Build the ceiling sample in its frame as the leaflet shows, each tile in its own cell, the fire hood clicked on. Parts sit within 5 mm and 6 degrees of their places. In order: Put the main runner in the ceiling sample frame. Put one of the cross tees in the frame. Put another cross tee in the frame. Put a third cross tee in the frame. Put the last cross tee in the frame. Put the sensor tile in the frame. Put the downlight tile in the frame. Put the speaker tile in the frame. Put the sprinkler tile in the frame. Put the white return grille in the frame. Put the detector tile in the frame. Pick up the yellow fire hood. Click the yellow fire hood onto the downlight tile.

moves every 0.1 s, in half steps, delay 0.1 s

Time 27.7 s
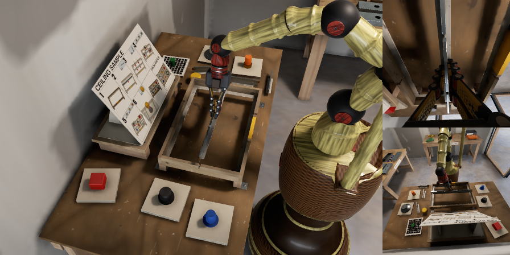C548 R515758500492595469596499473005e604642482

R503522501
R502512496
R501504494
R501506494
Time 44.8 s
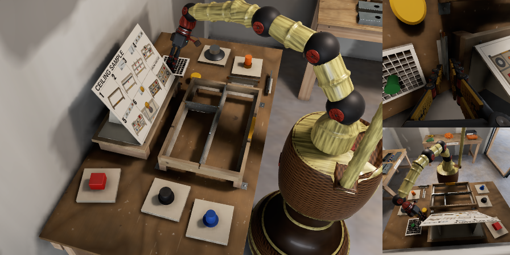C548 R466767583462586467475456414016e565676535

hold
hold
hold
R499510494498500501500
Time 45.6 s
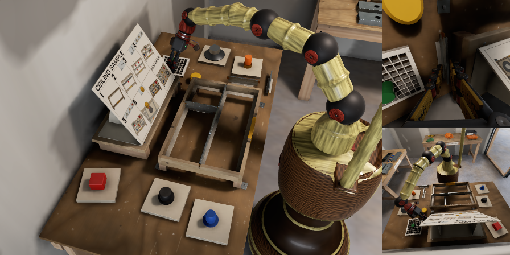C548 R464772581461585465476454415016e564679535

R488528481
R490524485
R491520486
R496510490
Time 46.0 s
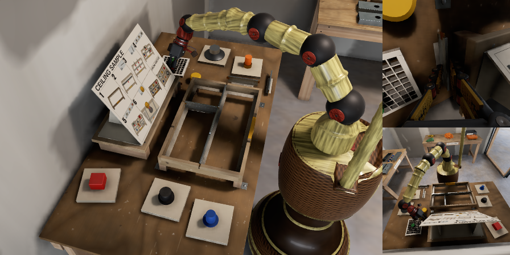C548 R462779578461585464476453415016e561683535

Re493532500
hold
hold
R502496499500500500484
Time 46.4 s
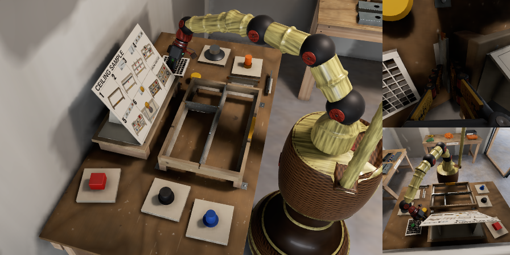C548 R461780578461585464476453415016e561685535

hold
Re496518500
hold
R502496496
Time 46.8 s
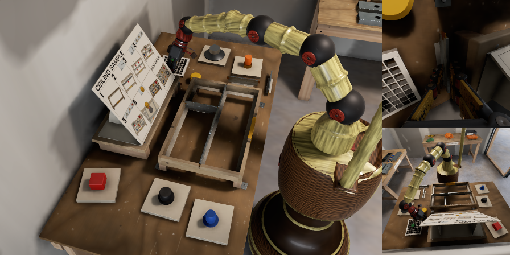C548 R461780578461585464476453415010e561685535

hold
hold
hold
hold
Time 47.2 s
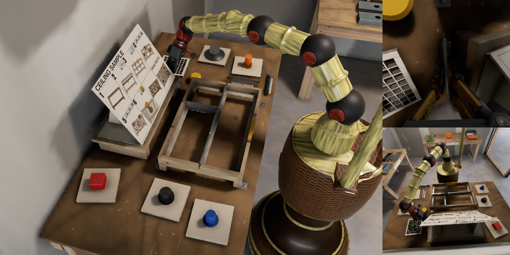C548 R461780578460585464476453415004e561685535

hold
R504484507
R508468516
R513442532
R519426542
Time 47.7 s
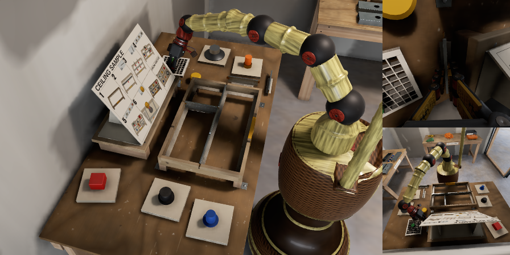C548 R462778580461585464476453415004e562685535

R531412546503500501500
R548414543503500498500
R569420530506500499500
R585434520508500497500
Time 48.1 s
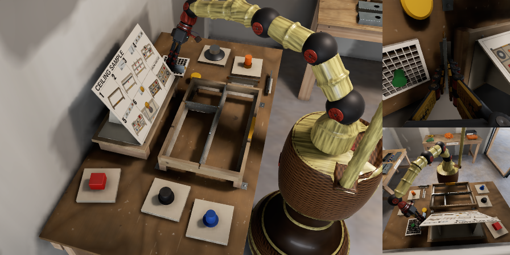C548 R468762589461585465476454415004e566678538

R599454499508498497500
R606472485508498495500
R605490465510498494500
R598494450511500495500
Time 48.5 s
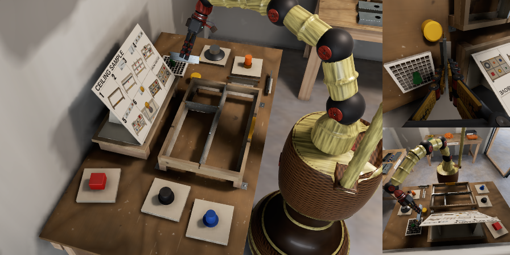C548 R487752590462587470475459412004e579663532

R584498426513500494500
R566498409513498494500
R543500395513498494500
R525500390512498493500
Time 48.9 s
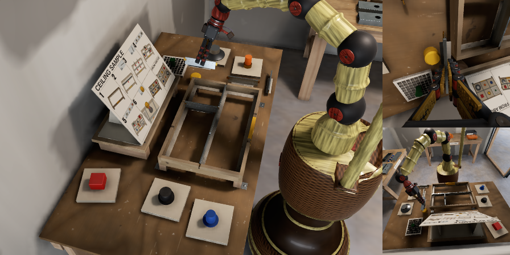C548 R504752577464591479474468409004e592648517

R510500388512498493500
R498498388511498495500
R491498388510500496500
R486496388508500497500
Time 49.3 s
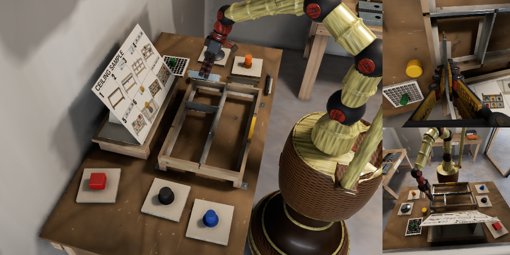C548 R506753554467594487474478406004e598640500

R483496390508500497500
R483498390508498497500
R481498391510498496500
R481498391511500498500
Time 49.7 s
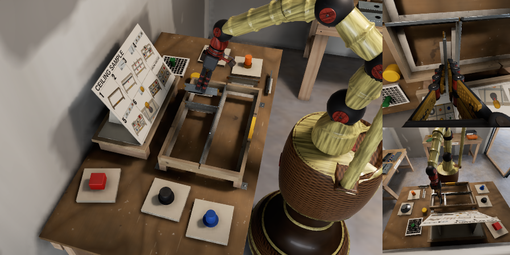C548 R502753532469595494473485405004e602636488

R482496393509500499500
R483498395508500497500
R483498397508498497500
R482500400508498497500
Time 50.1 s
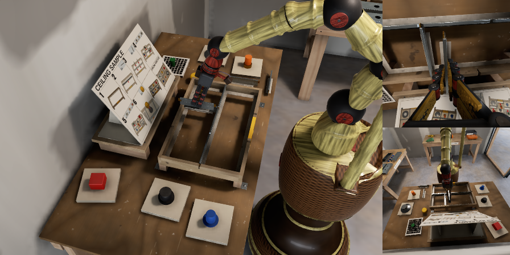C548 R497753509471596501473493404004e603634479

R484502406506500499500
R487504416506500499500
R492510442
R495510465502498499500
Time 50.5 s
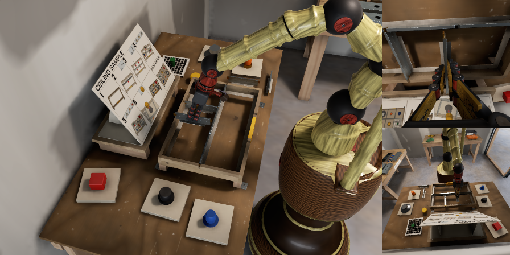C548 R493754489473596507473500404004e601634473

R500506486500500500500
hold
hold
hold
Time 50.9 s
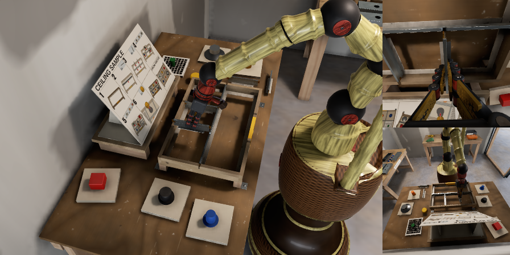C548 R492756484474596508473501404004e600634472

hold
hold
R502498503
R501498506
hold
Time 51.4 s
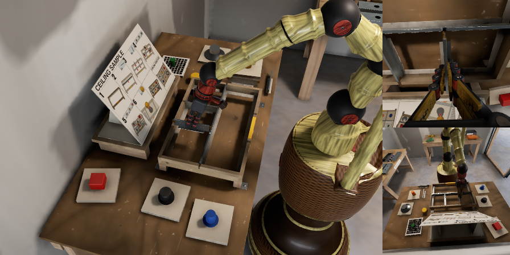C548 R492756484474596508473501404004e600634472

hold
hold
R504496500498498501500
R504498500498496501500
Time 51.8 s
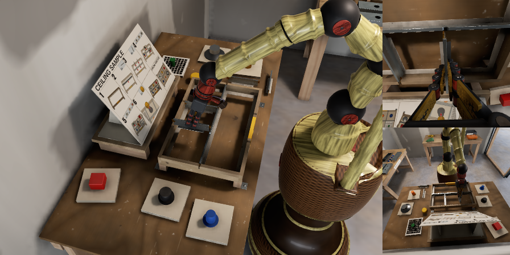C548 R492756485474596508473501404004e600634472

R504502500
R503506501
R503516501
R503526501
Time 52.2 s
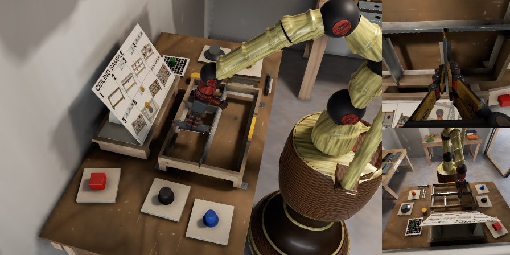C548 R492757485473596507475500403004e600635472

R504532502
R504530502
R501524502
R499518503
